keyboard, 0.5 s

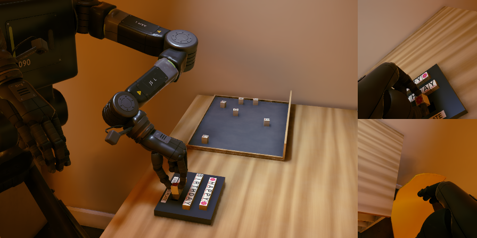R -252 375 695, 0 100 0, 81 0 -59, 96, tips 15 -12 123, 21 106 124, 4 106 125, -13 107 122, -28 104 102. L -8 559 873, 18 98 -5, -94 19 27, 5, tips 15 -32 124, 16 -60 125, 7 -45 63, -10 -43 56, -22 -42 50. Base. Camera 619, 0 41 91, 100 0 0

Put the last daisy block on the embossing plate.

L> a2 f12 w1 q2 l2 x5
